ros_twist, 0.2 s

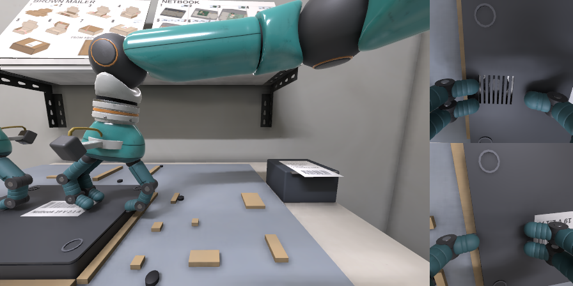R 416 175 835, 0 15 -99, 0 99 15, 45, tips 0 -32 131, 12 31 130, -12 31 130. L 413 381 834, 0 -1 -100, 1 -100 1, 46, tips 0 32 130, 12 -30 130, -12 -31 130. Base. Head 0 8. Camera 189 -1 978, 99 0 -14, 0 -100 0

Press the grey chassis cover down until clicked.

right_twist: {linear: {x: -0.001, y: -0.015, z: -0.004}, angular: {x: 0.04, y: -0.01, z: -0.02}}
right_gripper: {position: 0.041}
right_thumb: {thumb_x: 0.000, thumb_y: 0.000, thumb_z: 0.000}
right_index: {index_x: 0.000, index_y: 0.000, index_z: 0.000}
right_middle: {middle_x: 0.000, middle_y: 0.000, middle_z: 0.000}
left_twist: {linear: {x: -0.001, y: 0.001, z: -0.004}, angular: {x: 0.05, y: 0.00, z: 0.00}}
left_gripper: {position: 0.046}
left_thumb: {thumb_x: 0.000, thumb_y: 0.000, thumb_z: 0.000}
left_index: {index_x: 0.000, index_y: 0.000, index_z: 0.000}
left_middle: {middle_x: 0.000, middle_y: 0.000, middle_z: 0.000}
cmd_vel: {linear: {x: 0.000, y: 0.000}, angular: {z: 0.00}}
head: {pan: 0.00, tilt: 0.00}
